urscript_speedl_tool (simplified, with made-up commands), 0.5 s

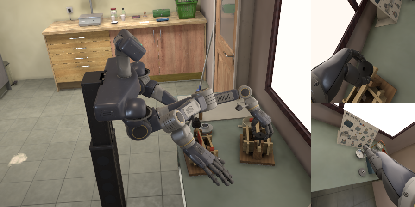R 123 765 853, -1 100 2, 87 2 -50, 28, tips 56 104 74, 27 141 100, 4 153 102, -18 144 97, -40 121 87. L 475 919 1296, 0 100 0, -73 0 68, 48, tips 15 -15 124, 24 -78 125, 6 -78 125, -10 -42 56, -22 -42 51. Base. Camera 1908, -3 48 88, 100 7 0

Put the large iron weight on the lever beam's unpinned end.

right: speedl(in_tool([0.000, 0.000, 0.000, 0.00, 0.00, 0.00]), a=5)
right: rq_move(181)
right: set_thumb([0.000, 0.000, 0.000])
right: set_index([0.000, 0.000, 0.000])
right: set_middle([0.000, 0.000, 0.000])
right: set_ring([0.000, 0.000, 0.000])
right: set_little([0.000, 0.000, 0.000])
left: speedl(in_tool([-0.001, 0.000, 0.066, 0.00, 0.00, 0.00]), a=5)
left: rq_move(168)
left: set_thumb([0.000, 0.000, 0.000])
left: set_index([0.000, 0.000, 0.000])
left: set_middle([0.000, 0.000, 0.000])
left: set_ring([0.000, 0.000, 0.000])
left: set_little([0.000, 0.000, 0.000])
set_base([0.000, 0.000, 0.000])
